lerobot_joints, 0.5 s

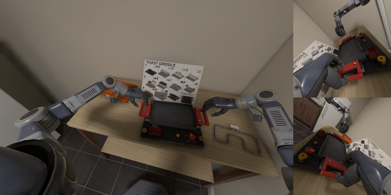R joints 51 64 -61 58 103 -88 -79, 552 -262 125, 6 25 -97, 18 95 25, 34, tips 15 22 124, 22 71 125, 4 72 125, -13 72 122, -28 74 110. L joints 54 71 -85 81 113 -59 -59, 528 144 126, 8 -24 -97, -28 93 -26, 33, tips 15 -23 124, 21 -71 126, 4 -72 126, -13 -72 122, -28 -74 110. Torso joints 624. Base. Camera 115 18 627, 69 15 -71, 21 -98 0
{"right_j1.pos": 50.7, "right_j2.pos": 64.2, "right_j3.pos": -60.7, "right_j4.pos": 57.6, "right_j5.pos": 103.4, "right_j6.pos": -88.2, "right_j7.pos": -79.4, "right_grip.pos": 35, "right_thumb_x.pos": 15.2, "right_thumb_y.pos": 22.4, "right_thumb_z.pos": 124.0, "right_index_x.pos": 21.5, "right_index_y.pos": 71.0, "right_index_z.pos": 125.2, "right_middle_x.pos": 4.1, "right_middle_y.pos": 71.9, "right_middle_z.pos": 125.3, "right_ring_x.pos": -12.6, "right_ring_y.pos": 72.2, "right_ring_z.pos": 121.8, "right_little_x.pos": -27.7, "right_little_y.pos": 73.6, "right_little_z.pos": 109.6, "left_j1.pos": 54.4, "left_j2.pos": 70.9, "left_j3.pos": -85.3, "left_j4.pos": 81.3, "left_j5.pos": 112.6, "left_j6.pos": -58.5, "left_j7.pos": -59.3, "left_grip.pos": 35, "left_thumb_x.pos": 15.5, "left_thumb_y.pos": -23.1, "left_thumb_z.pos": 124.2, "left_index_x.pos": 21.4, "left_index_y.pos": -70.9, "left_index_z.pos": 125.6, "left_middle_x.pos": 3.6, "left_middle_y.pos": -71.8, "left_middle_z.pos": 125.5, "left_ring_x.pos": -12.5, "left_ring_y.pos": -71.6, "left_ring_z.pos": 121.6, "left_little_x.pos": -27.7, "left_little_y.pos": -73.6, "left_little_z.pos": 109.6, "t1.pos": 624.0, "forward.pos": 0.0, "left.pos": 0.0, "turn_left.pos": 0.0}

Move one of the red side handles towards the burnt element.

{"right_j1.pos": 47.8, "right_j2.pos": 65.7, "right_j3.pos": -60.0, "right_j4.pos": 51.6, "right_j5.pos": 104.8, "right_j6.pos": -90.9, "right_j7.pos": -85.4, "right_grip.pos": 35, "right_thumb_x.pos": 15.3, "right_thumb_y.pos": 22.3, "right_thumb_z.pos": 124.1, "right_index_x.pos": 21.5, "right_index_y.pos": 71.0, "right_index_z.pos": 125.2, "right_middle_x.pos": 3.7, "right_middle_y.pos": 71.5, "right_middle_z.pos": 125.3, "right_ring_x.pos": -12.6, "right_ring_y.pos": 72.3, "right_ring_z.pos": 121.7, "right_little_x.pos": -27.7, "right_little_y.pos": 73.7, "right_little_z.pos": 109.6, "left_j1.pos": 52.3, "left_j2.pos": 70.3, "left_j3.pos": -83.8, "left_j4.pos": 76.7, "left_j5.pos": 115.1, "left_j6.pos": -62.2, "left_j7.pos": -66.2, "left_grip.pos": 35, "left_thumb_x.pos": 15.6, "left_thumb_y.pos": -23.7, "left_thumb_z.pos": 124.3, "left_index_x.pos": 21.4, "left_index_y.pos": -71.0, "left_index_z.pos": 125.5, "left_middle_x.pos": 3.7, "left_middle_y.pos": -71.4, "left_middle_z.pos": 125.5, "left_ring_x.pos": -12.5, "left_ring_y.pos": -71.6, "left_ring_z.pos": 121.6, "left_little_x.pos": -27.7, "left_little_y.pos": -74.1, "left_little_z.pos": 109.6, "t1.pos": 624.6, "forward.pos": -0.1, "left.pos": -0.1, "turn_left.pos": 0.0}
